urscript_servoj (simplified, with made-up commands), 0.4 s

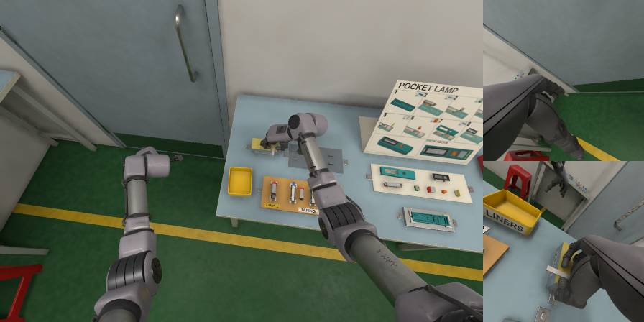R joints 27 10 67 41 -76 -62, 580 -264 859, 1 0 -100, 57 82 0, 8, tips 15 30 108, 22 63 109, 5 43 74, -11 40 66, -27 37 60. L joints 33 -1 52 150 50 -150, 663 219 834, 3 20 -98, -93 -34 -10, 96, tips 15 12 123, 26 -105 124, 5 -106 125, -16 -106 122, -40 -102 103. Torso joints 554. Base. Camera 218 -18 1644, 40 -12 -91, -29 -96 0
right: servoj([0.4781, 0.1689, 1.1771, 0.7138, -1.3284, -1.0800])
right: rq_move(234)
right: set_thumb([0.015, 0.030, 0.108])
right: set_index([0.022, 0.063, 0.109])
right: set_middle([0.005, 0.043, 0.074])
right: set_ring([-0.011, 0.040, 0.066])
right: set_little([-0.027, 0.037, 0.060])
left: servoj([0.5754, -0.0183, 0.9094, 2.6203, 0.8741, -2.6247])
left: rq_move(0)
left: set_thumb([0.015, 0.012, 0.123])
left: set_index([0.026, -0.105, 0.124])
left: set_middle([0.005, -0.106, 0.125])
left: set_ring([-0.016, -0.106, 0.122])
left: set_little([-0.040, -0.102, 0.103])
set_torso([0.554])
set_base([0.000, 0.000, 0.0000])

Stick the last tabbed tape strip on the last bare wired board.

right: servoj([0.4775, 0.1677, 1.1686, 0.7143, -1.3215, -1.0848])
right: rq_move(252)
right: set_thumb([0.016, 0.035, 0.109])
right: set_index([0.022, 0.059, 0.110])
left: servoj([0.5736, -0.0181, 0.9121, 2.6210, 0.8750, -2.6257])
set_base([0.000, 0.000, 0.0001])
